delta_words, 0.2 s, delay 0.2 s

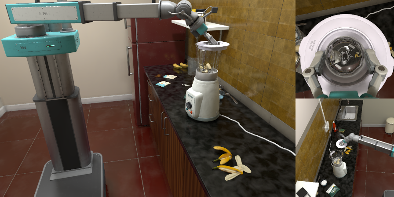R 292 181 985, 71 70 -2, -1 -1 -100, 58. Camera 660, -1 42 91, 100 3 0

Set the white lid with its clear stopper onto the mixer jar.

R right 21 away 94 ccw 6 close 8
